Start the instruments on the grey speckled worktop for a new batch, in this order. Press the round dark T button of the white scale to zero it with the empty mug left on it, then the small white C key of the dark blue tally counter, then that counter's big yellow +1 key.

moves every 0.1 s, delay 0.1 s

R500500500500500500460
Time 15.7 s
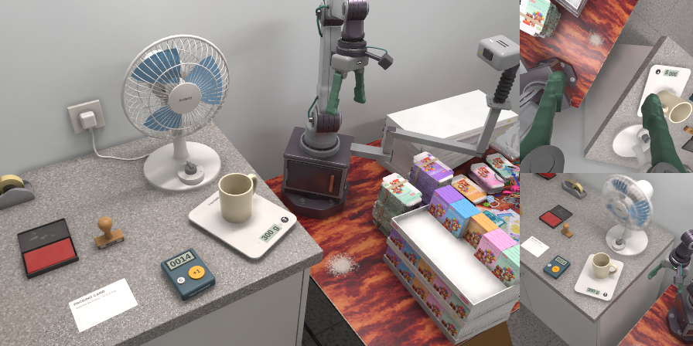C540 R552652489500598480429486431100

R497503496499502499460
R491507489497505498460
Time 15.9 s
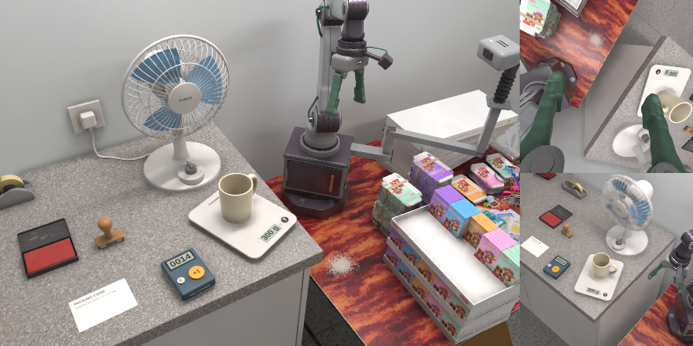C540 R552652489500598479429486431097

R485511482495509497460
R481515476493511496460
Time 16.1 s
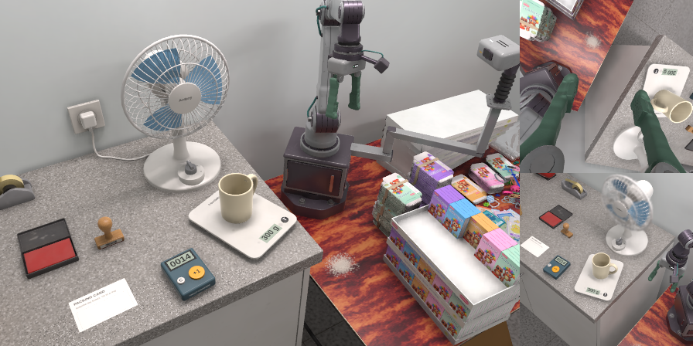C540 R550654486501597477425485435061

R477520472492513496460
R475523470491514495464
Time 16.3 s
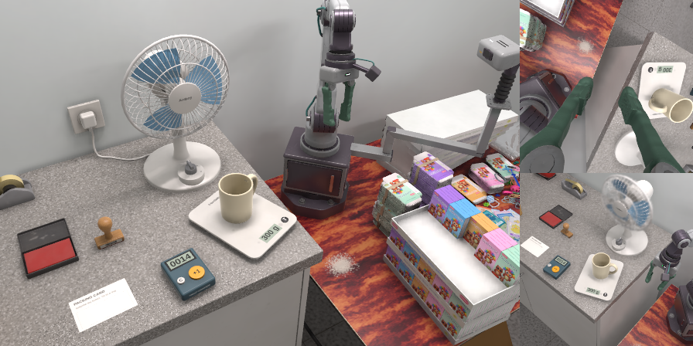C540 R547657482502596473421485441036

R474524470491515494500
R474525470491515494500
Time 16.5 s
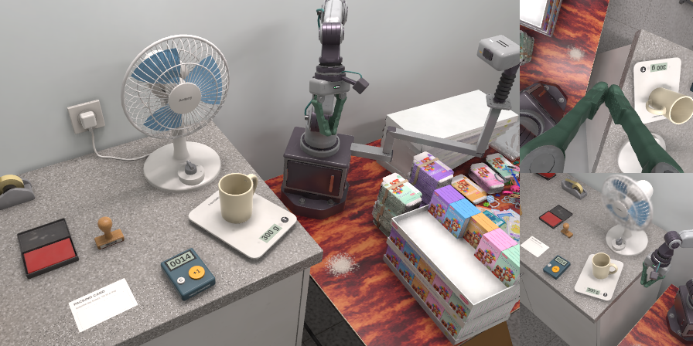C540 R540663473502594465413485452000

R474526470490515494500
R475527471489514494500
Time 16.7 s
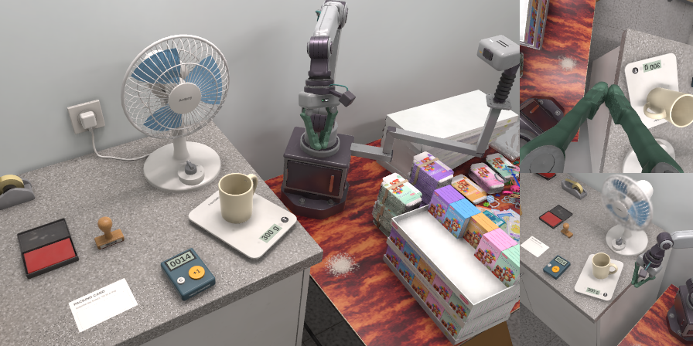C540 R534668467503591459408487463000

R476527472489514493500
R477528473490514493500
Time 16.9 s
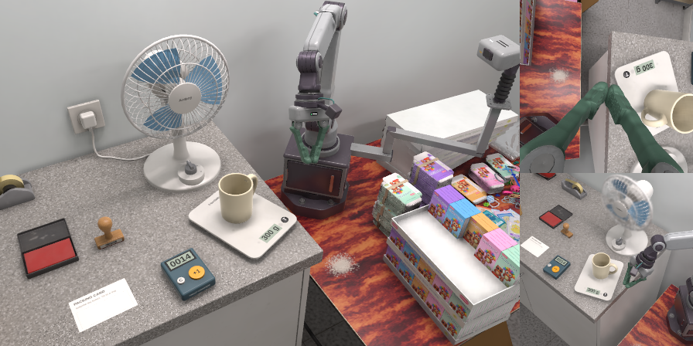C540 R529674461503588452404489474000

R478529474490514494500
R480530475490514494500
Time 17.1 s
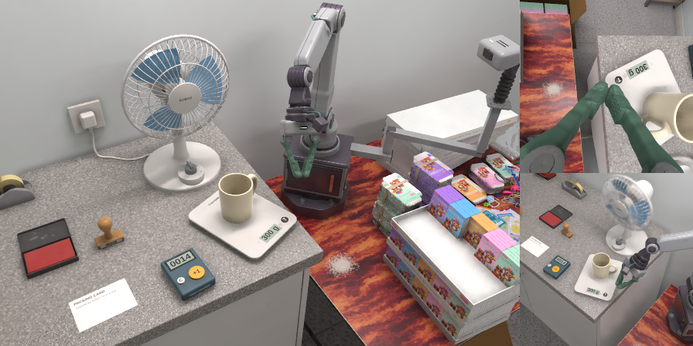C540 R525679456503585447402492482000

R482530479491514495500
R485528484494513497500
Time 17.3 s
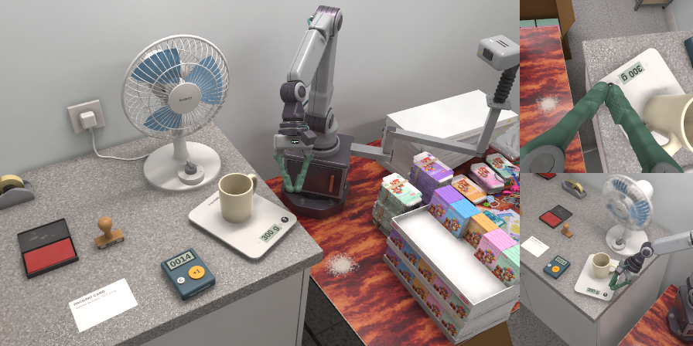C540 R520687449501580440400497495000

R489523489496511498500
R494519493498508499500
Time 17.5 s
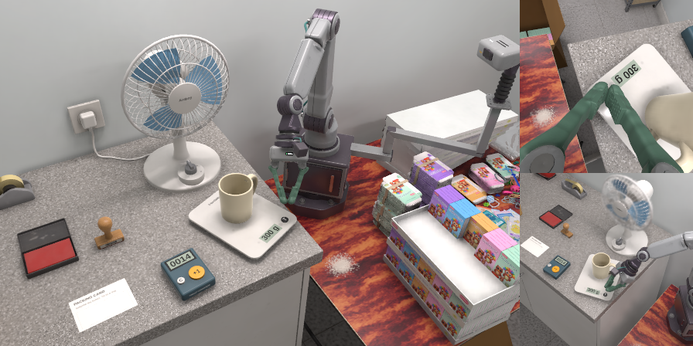C540 R517692446497578437400499504000

R497512497499505500500
R499505499
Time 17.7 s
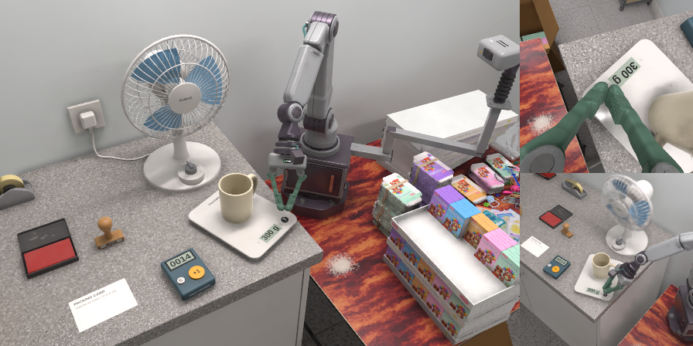C540 R516696445494577436400500509000

R500501500500501500500
hold
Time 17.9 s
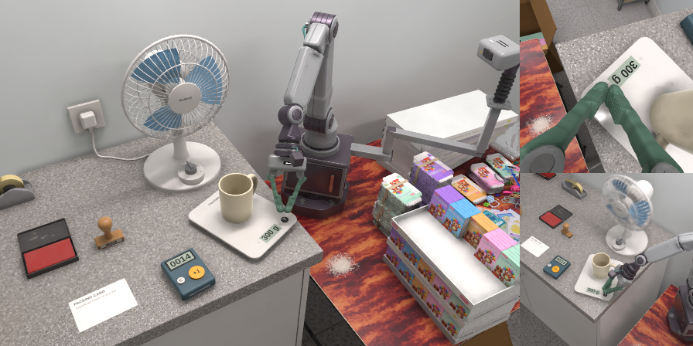C540 R516697445493577436401500510000

hold
hold
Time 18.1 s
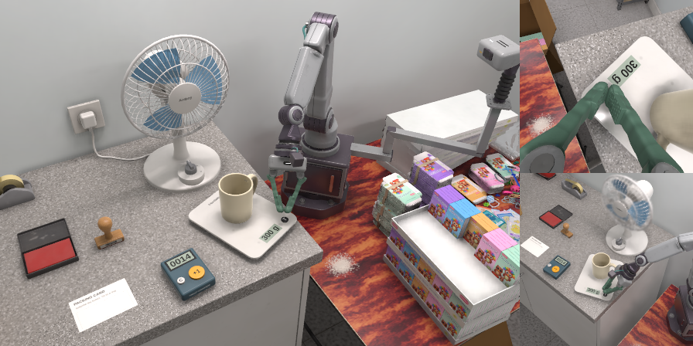C540 R516697445493577436401500511000

R501501499
R502502497
R502503496
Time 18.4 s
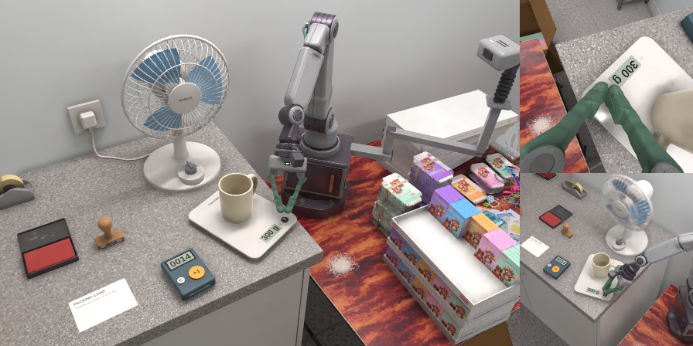C540 R516697445493577436401500511000

R501503496
R501504497
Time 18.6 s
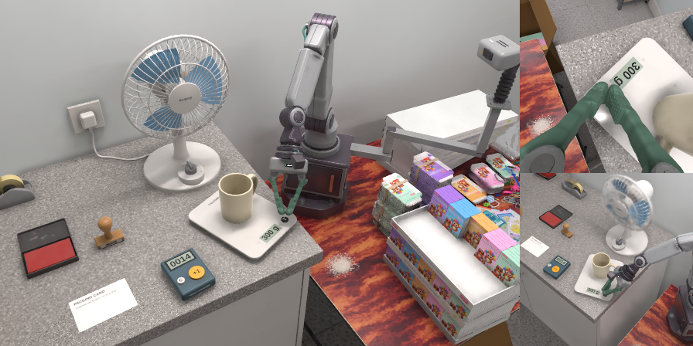C540 R516698444493577436401500511000

R501504497
R501504498
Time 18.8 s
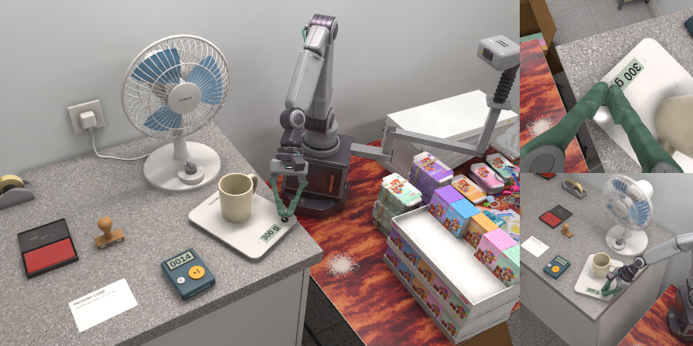C540 R517698443493577436401500511000

R501504499
R500505500
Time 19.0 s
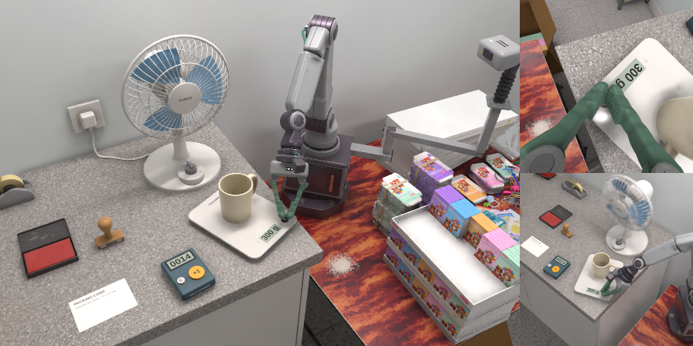C540 R517699443493577436401500511000

R500505500
R500504500
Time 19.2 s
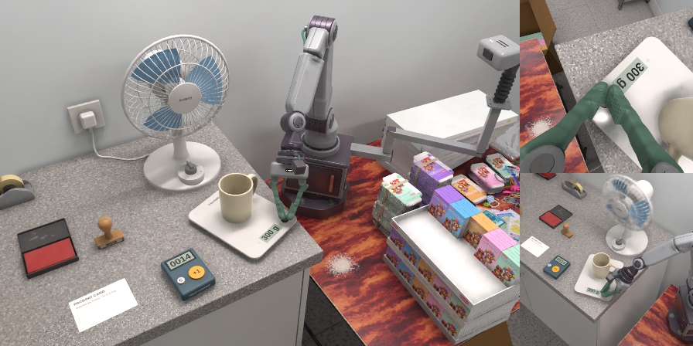C540 R517700443493577436401500511000

R500504500
R500504500
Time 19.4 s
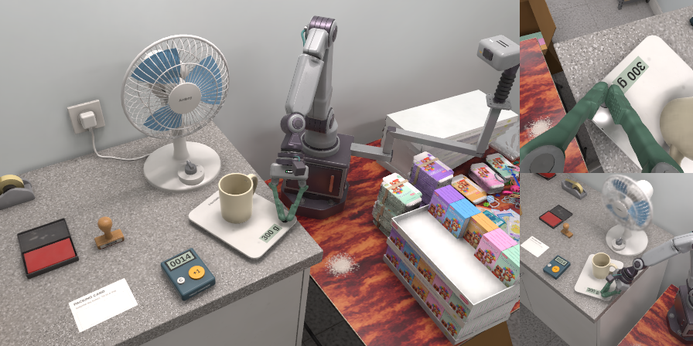C540 R517701443493577436401500511000

R500505500
R500500500
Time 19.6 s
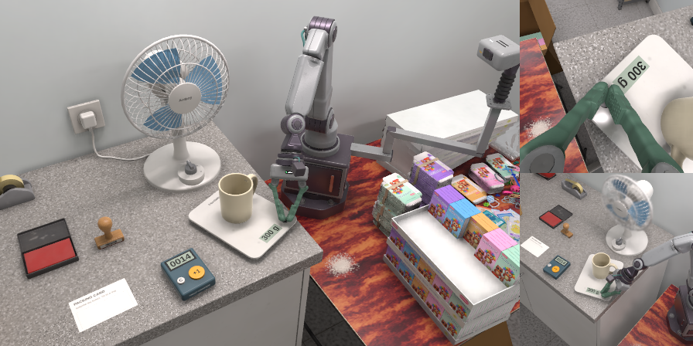C540 R517701443493576436401500511000

hold
hold
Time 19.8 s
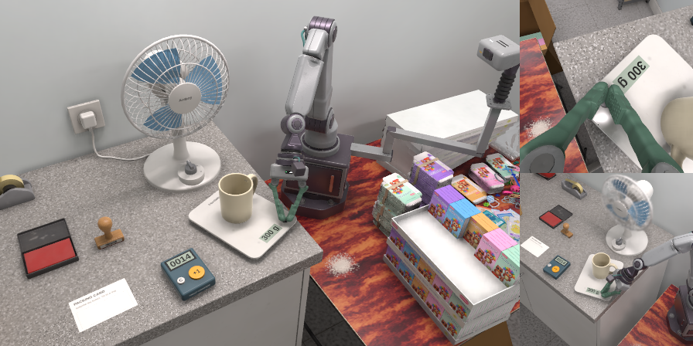C540 R517701443493576436401500511000

hold
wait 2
R500490495
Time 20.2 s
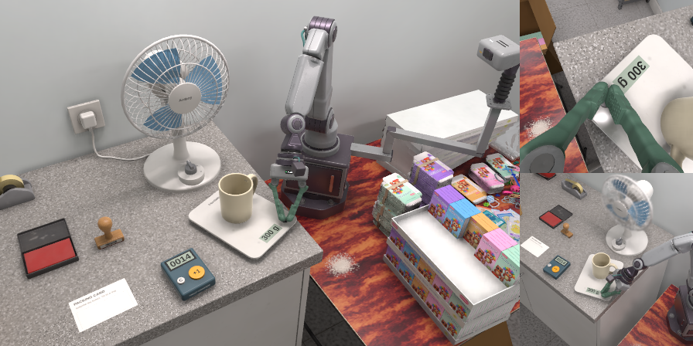C540 R517701443493577436401500511000

R500479489499501500500
R496475478499503500500
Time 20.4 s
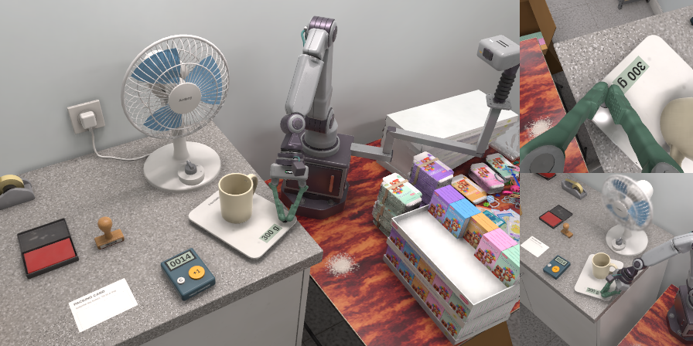C540 R517700442493577436401500511000

R492476467499503500500
R484480459499504500500
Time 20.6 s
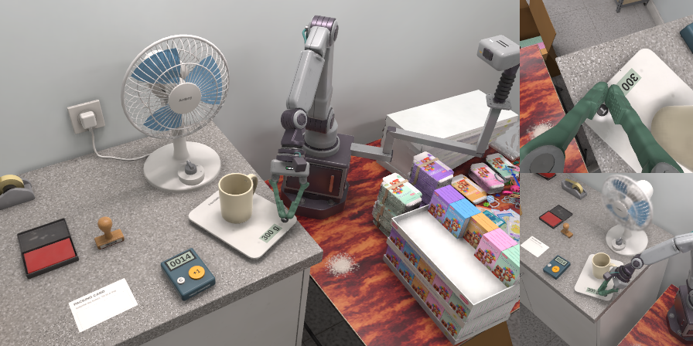C540 R516694438492576436401500513000

R477484456499504500500
R470489457498504500500
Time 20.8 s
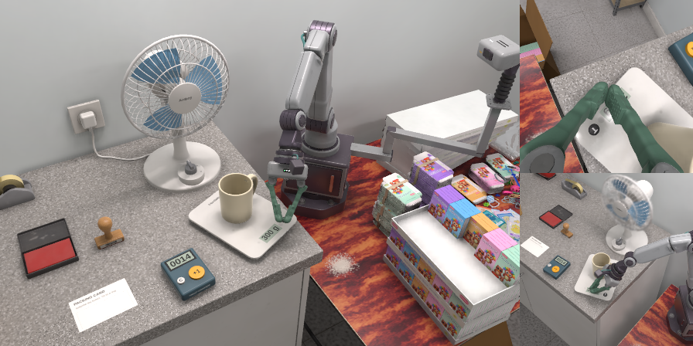C540 R513690429490576436401500515000

R465493460498504501500
R460497463498504501500
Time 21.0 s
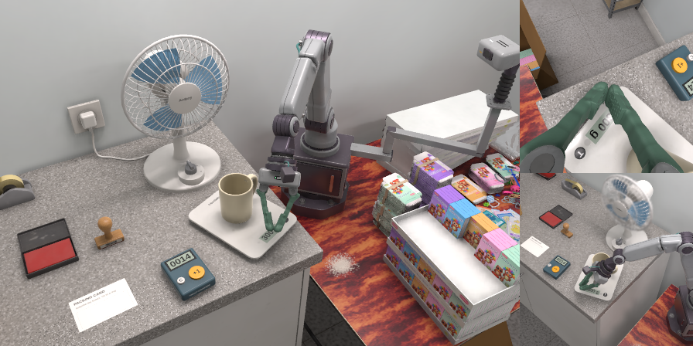C540 R507687420488576436402500518000

R457500466498504500500
R453502471498504500500
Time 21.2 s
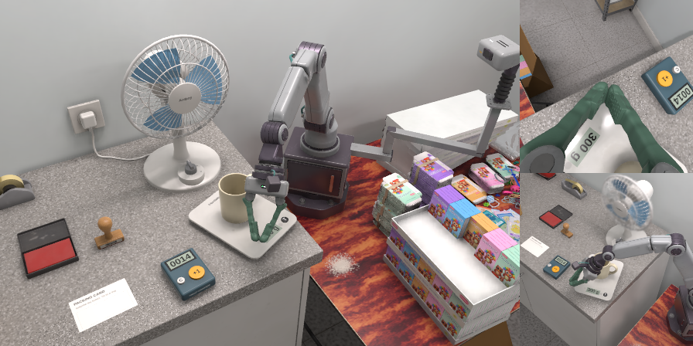C540 R498686412486575436402499521000

R452504475498504500500
R451507479498504501500
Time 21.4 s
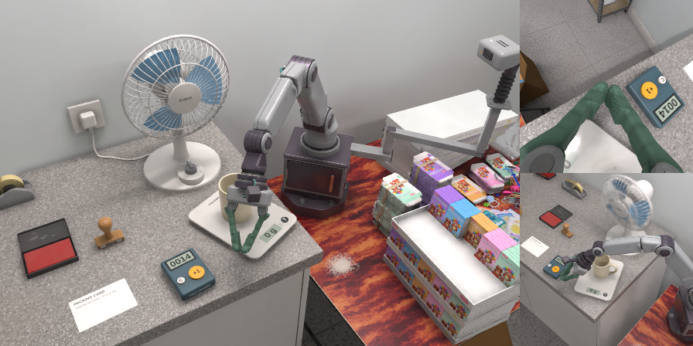C540 R489687406484575436403500524000

R451509483498504501500
R455511488498504500500
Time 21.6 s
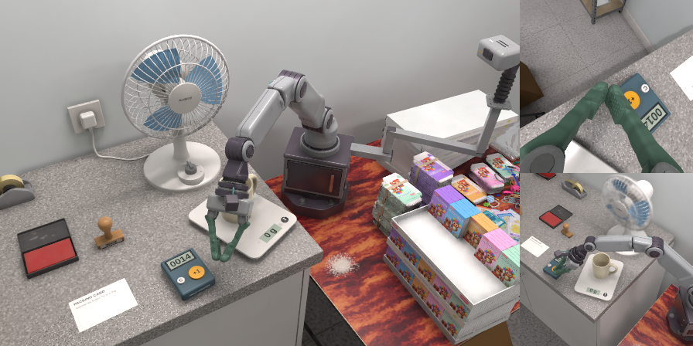C540 R478688401482574436404500526000

R461512492499503500500
R472513495499502501500
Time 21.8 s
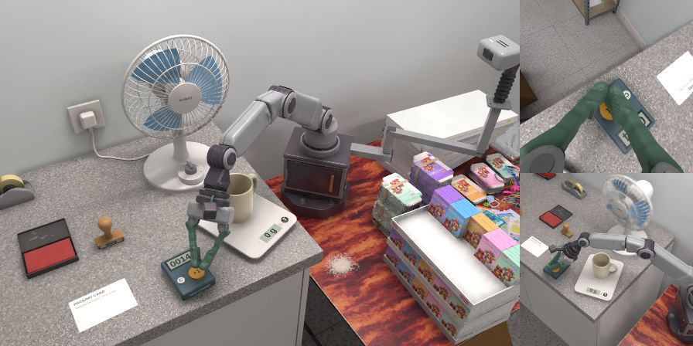C540 R469690399480574436404500529000

R483513498499502501500
R492509499
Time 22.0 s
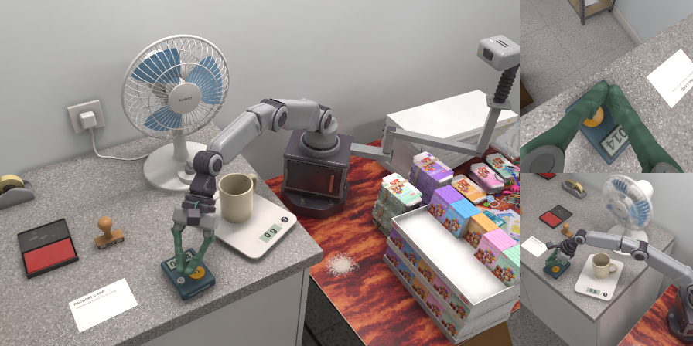C540 R462693398479574436405500531000

hold
hold
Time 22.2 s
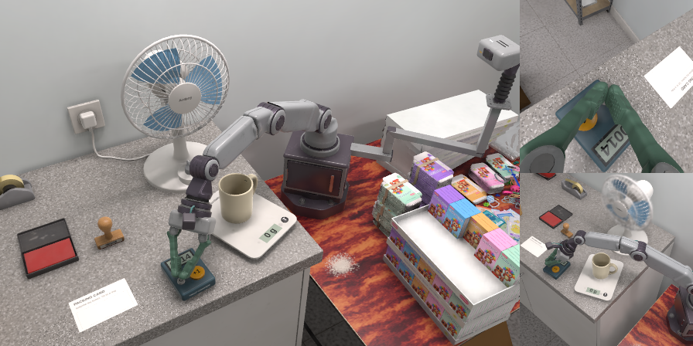C540 R460695397478573436405500532000

R500500500
hold
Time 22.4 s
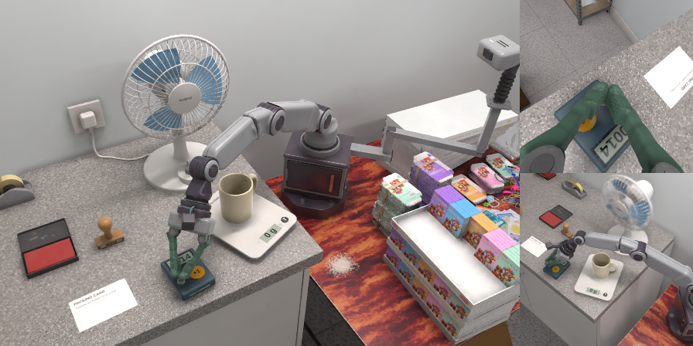C540 R460695397478573435405500532000

R499501499
R498503499
R498504499
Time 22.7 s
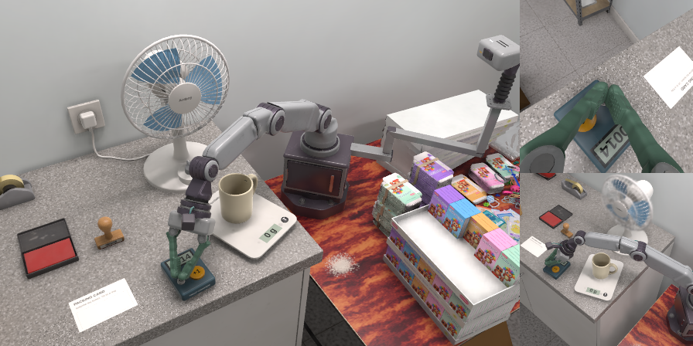C540 R460695397478573435405500532000

R499504499
R500504499
